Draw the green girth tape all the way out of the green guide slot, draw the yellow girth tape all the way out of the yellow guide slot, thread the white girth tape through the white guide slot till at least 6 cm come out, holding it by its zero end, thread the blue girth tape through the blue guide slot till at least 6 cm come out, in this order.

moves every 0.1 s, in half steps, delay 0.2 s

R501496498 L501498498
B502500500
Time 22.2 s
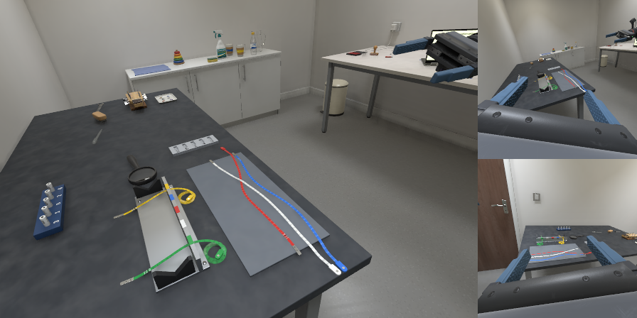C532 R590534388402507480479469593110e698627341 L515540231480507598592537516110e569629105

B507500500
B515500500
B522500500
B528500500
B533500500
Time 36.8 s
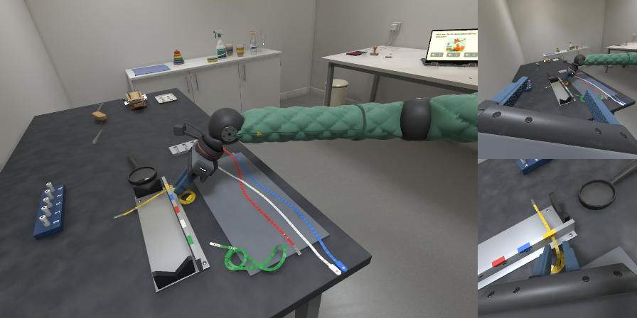C532 R451602380433573490484500599022e613573402 L472540260480507598592537516110e526629134

hold
hold
hold
hold
hold
R511490505
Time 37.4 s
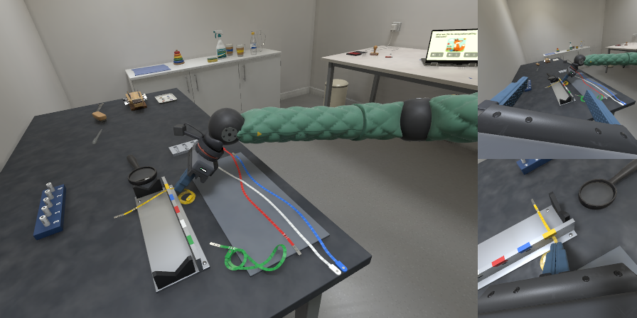C532 R451602380433574490484500599000e613573402 L472540260480507598592537516110e526629134

R524480514
R536470522
R543466530
R549464541497498500500
R555460550
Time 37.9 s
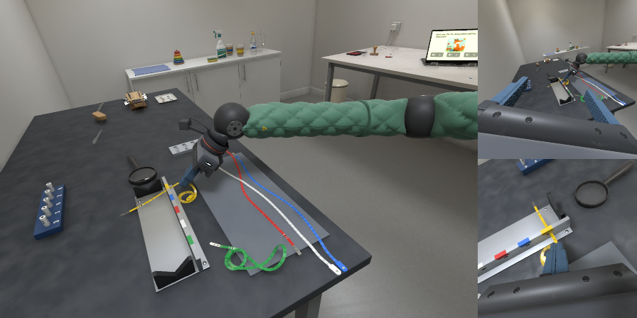C532 R455599382433573490484499599000e617571404 L472540260480507598592537516110e526629134

R559456558500496500500
R560454561
R545462565500494500500
R517474570500492500500
R480492564500492500500
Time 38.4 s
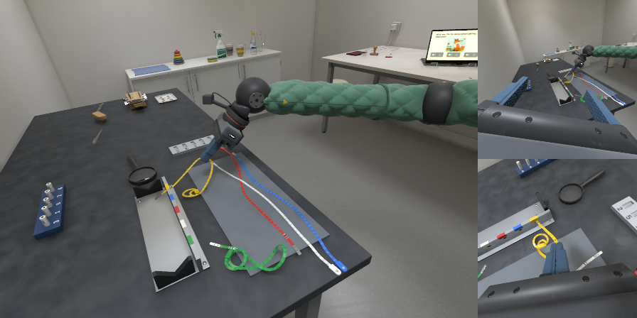C532 R470588397433573488482500598000e632566410 L472540260480507598592537516110e526629134

R446510553500494500500
R426524536500494500500
R419528532500494500500
R423528530500494500500
R430528527502496501500
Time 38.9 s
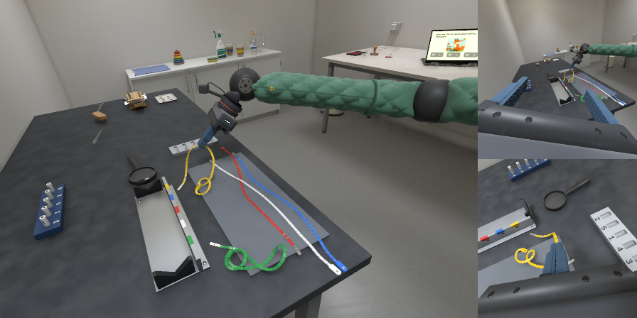C532 R462589413434573483475501597000e623564409 L472540260480507598592537516110e526629134

R445530520502496501500
R463534515
R478534511
R485538507
R493528503
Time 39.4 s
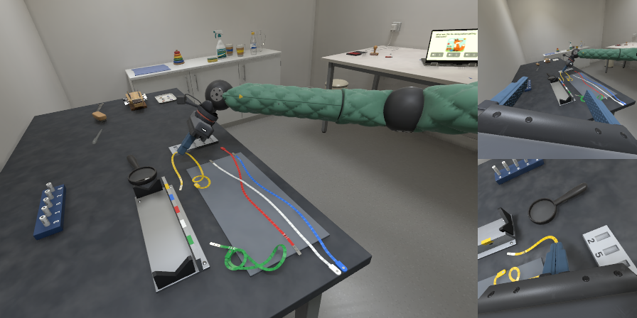C532 R445598420435573479471501596000e604566401 L472540260480507598592537516110e526629134

R500512500
hold
R503498500
hold
hold
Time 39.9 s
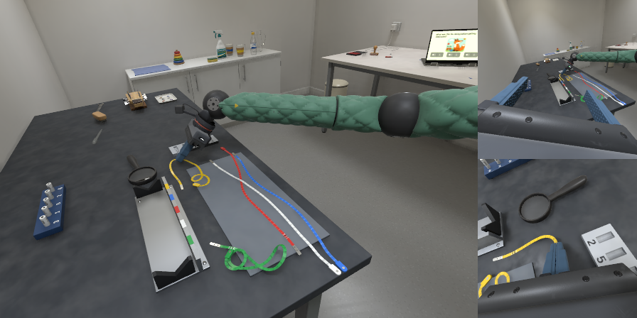C532 R443604421435573480471501596000e601568399 L472540260480507598592537516110e526629133

hold
hold
R503496500500500500511
hold
hold
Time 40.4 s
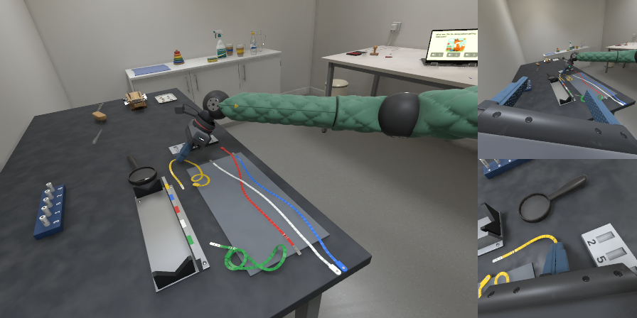C532 R443605421435573480471501596000e601568399 L472540260480507598592537516110e526629133

hold
hold
R503480500
R503458500
R508436499501502498500
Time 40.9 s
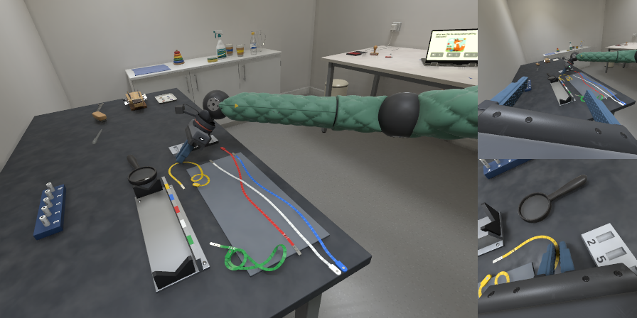C532 R443605421435573480471501596011e601568399 L472540260480507598592537516110e526629133

R516424494500504497500
R523440494495514487500
R524470497490528476500
R524486497489534470500
R528496495488534468500
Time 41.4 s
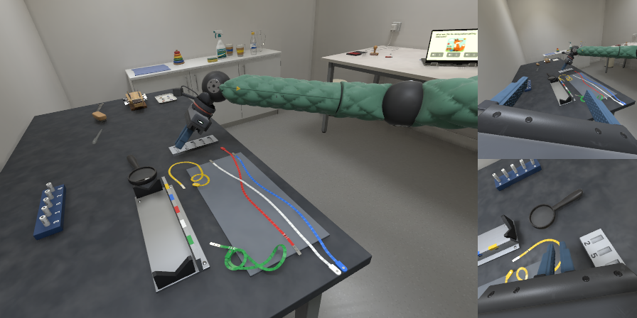C532 R446590420438576482476503597011e603561402 L472540260480507598592537516110e526629133

R531496495488536468500
R535496492488536465500
R535498492488536468500
R536498491488536468500
R537498489487536466500
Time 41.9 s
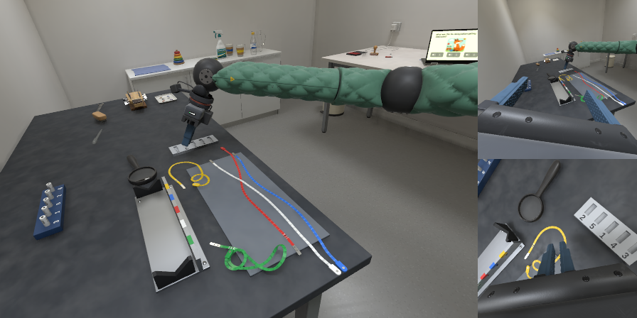C532 R453589419458590491512516598011e601552403 L472540260480507598592537516110e526629134

R535498488487536466500
R535498488490536466500
R536498491490534466500
R537498489488534468500
R535496488488536468500
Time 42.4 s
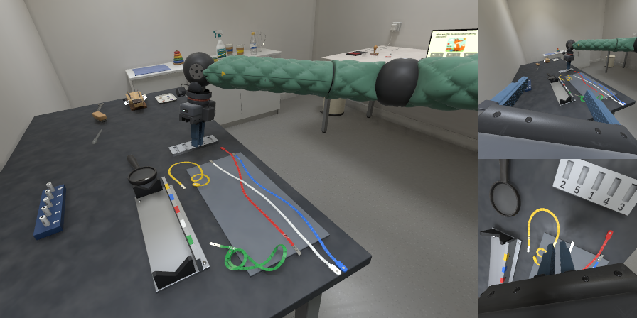C532 R462590416485598490550517585011e596547402 L472540260480507598592537516110e526629133

R532498488488536468500
R530502489487534469500
R527514489489528473500
R523526492493518483500
R518538495497510491500
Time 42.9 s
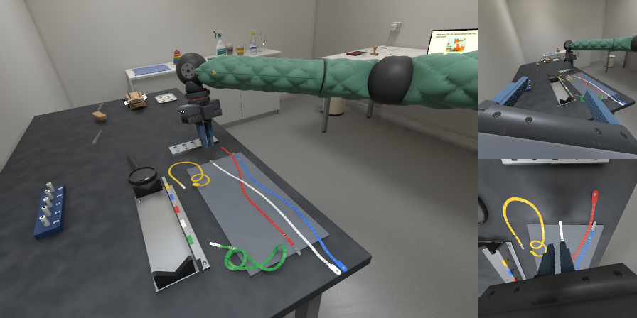C532 R471590413510597479579505561011e590545399 L472540260480507598592537516110e526629133

R508546499
R503538500
R503526500
R503510500
hold
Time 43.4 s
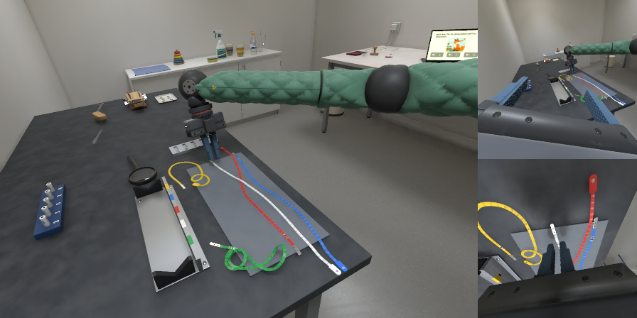C532 R474601412516596475584500554011e589550398 L472540260480507598592537516110e526629133

hold
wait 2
R503504500500498500496
R502510497500496500500
R502512497
R502510501
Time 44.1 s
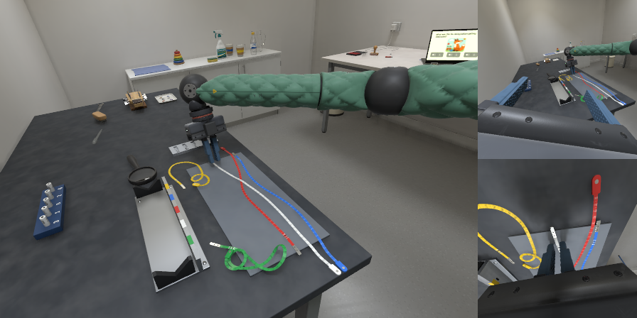C532 R474603412516596476584500555011e589551397 L472540260480507598592537516110e526629133

R498504506499502502500
R494500513499506502500
R491500516500508500500
R492500519500508500500
R493502517500506500500
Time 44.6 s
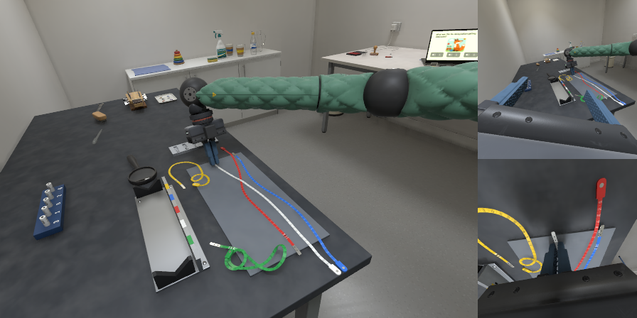C532 R473605413516596475584500554004e588552396 L472540260480507598592537516110e526629133

R494502515502504501500
R494506515
R494506515
hold
hold
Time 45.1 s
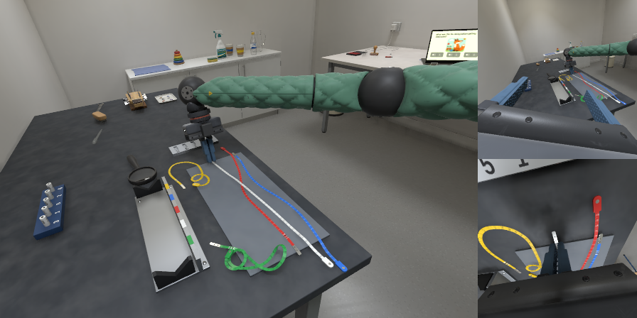C532 R470605418514596475587500550004e584550394 L472540260480507598592537516110e526629134

R503500502
hold
R504500501500500500508
hold
R503500500
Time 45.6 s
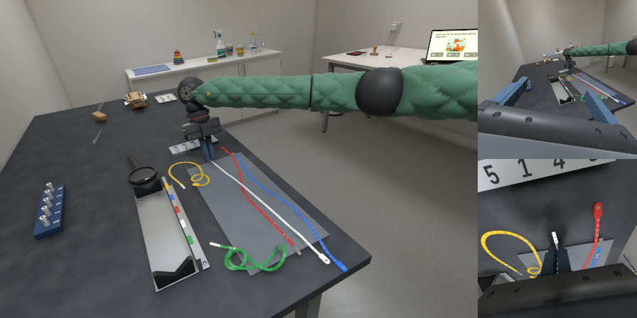C532 R469606419514596475587500550004e582550393 L472540260480507598592537516110e526629134

hold
hold
R500500500
R499500502
R500500503
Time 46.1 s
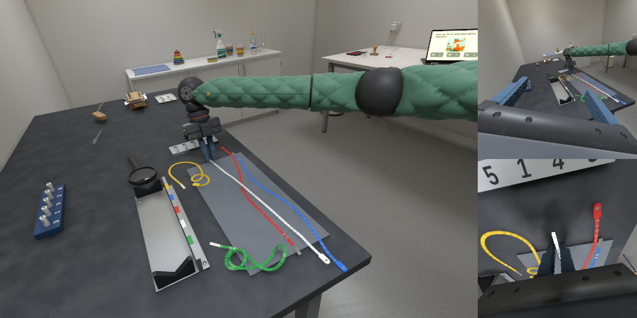C532 R469606419515596474587500550011e582550393 L472540260480507598592537516110e526629133

hold
hold
R503498500500500500488
hold
hold
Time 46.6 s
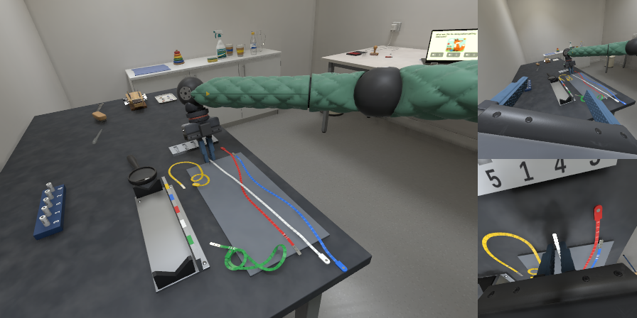C532 R469606420515596474587500550012e581549393 L472540260480507598592537516110e526629133

hold
hold
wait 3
R504498498
hold
hold
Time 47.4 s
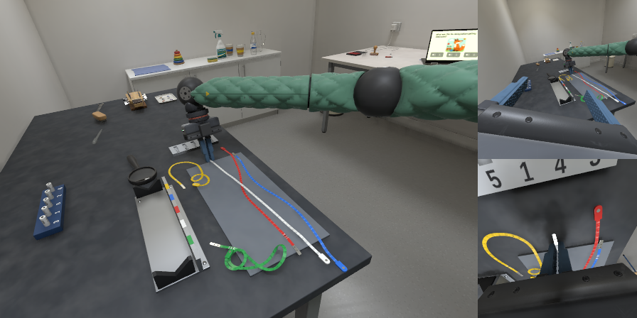C532 R469606420515596474587500550005e581549392 L472540260480507598592537516110e526629133

R504480498500496500500
R504462498502490501500
R506444495500478503500
R509442487500466503500
R513460463502456504500
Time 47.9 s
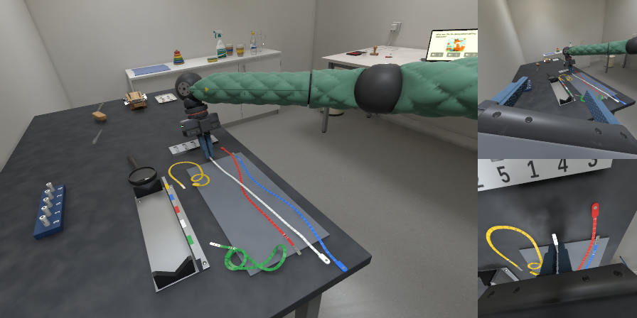C532 R469601419516596476583500555005e582548393 L472540260480507598592537516110e526629133

R517482437501452506500
R520496419499450504500
R522500416499452504500e514504507
R523502411499450504500e513490509
R522500413499450504500
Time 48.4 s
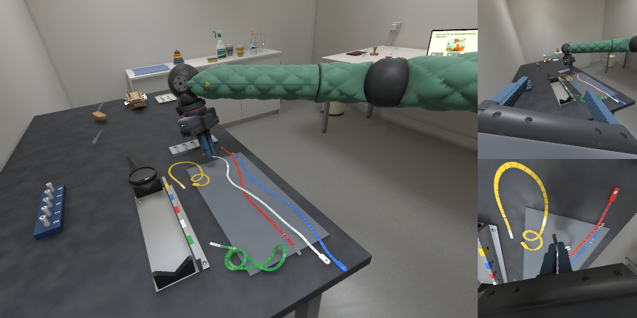C532 R473595405520597485553502585005e587546397 L472540260480507598592537516110e526629133

R521502414499450504500
R519502416499450504500
R521502414501450506500
R519502416501452506500
R521502414499452504500
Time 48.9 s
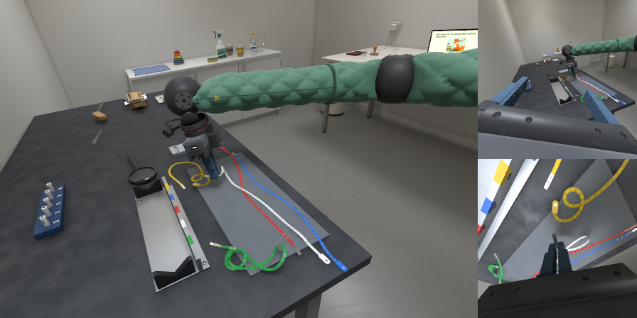C532 R478596381520598496507502600005e592545401 L472540260480507598592537516110e526629133

R519502416500452503500
R515502423500454503500
R506502431499460504500
R493506447500474503500
R479512461499488502500
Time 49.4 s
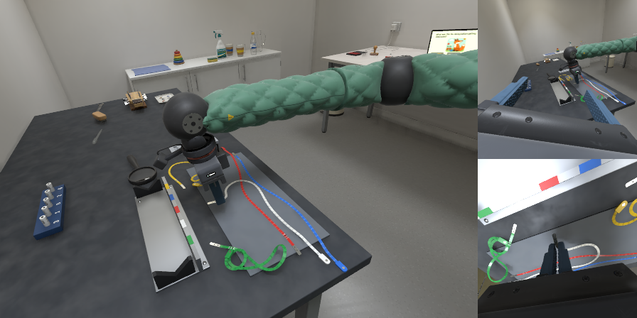C532 R482597358516599506463500593005e592545400 L472540260480507598592537516110e526629133

R469512471
R469510481
R476506486
R486500493
R493498495
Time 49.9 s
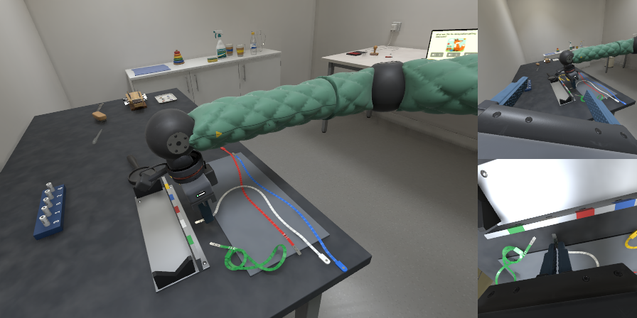C532 R475601349514599506455501589005e584547395 L472540260480507598592537516110e526629134

hold
hold
R503496502
hold
hold
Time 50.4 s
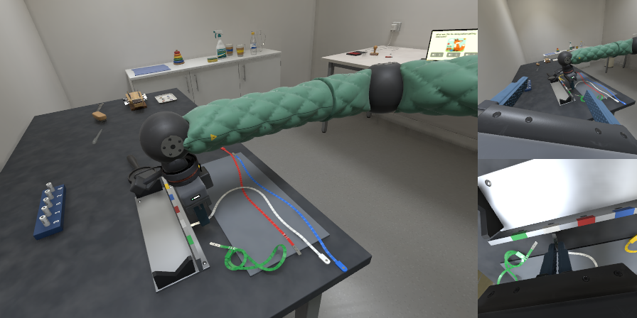C532 R473601348514599507455500589005e582547394 L472540260480507598592537516110e526629134

hold
hold
hold
R502496501
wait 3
R498498499500498500500
R492498497500496500500
R489496495
R487496494502498501500
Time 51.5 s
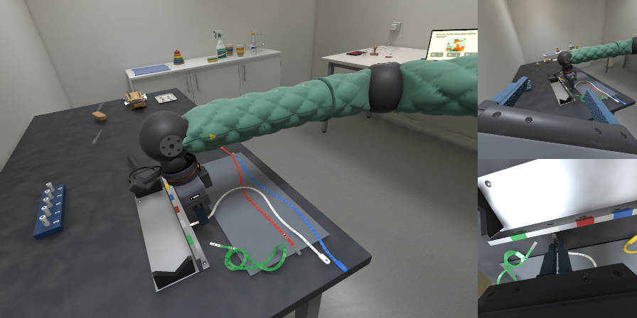C532 R473601348514599507454501589005e582547394 L472540260480507598592537516110e526629134

R487496491500498503500
R487498491498500503500
R486498493497500505500
R486498493497500508500
R493496495498500506500
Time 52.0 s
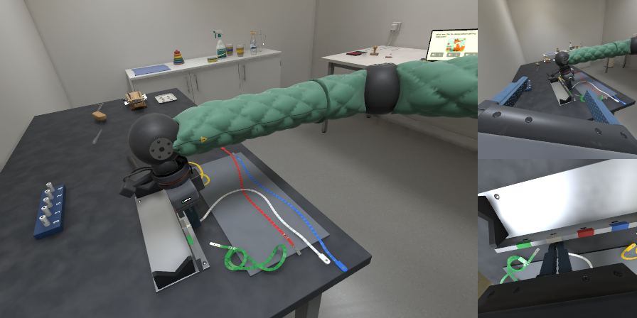C532 R468601346513599506453500588005e579547391 L472540260480507598592537516110e526629134

hold
R502498501
hold
R503498500500500500510
hold
hold
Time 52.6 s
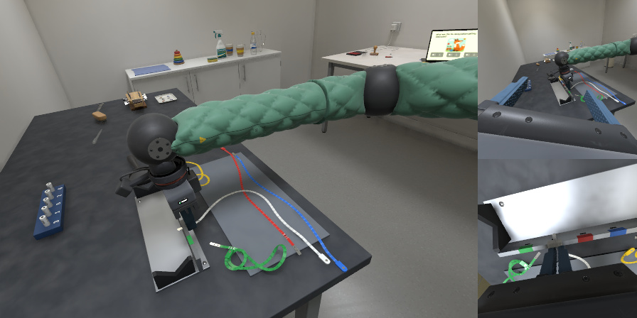C532 R466601346509599505453500588005e578548391 L472540260480507598592537516110e526629134

hold
R502494501499500502500
R503484500498502503500
R503474500497502508500
R501468498496502509500
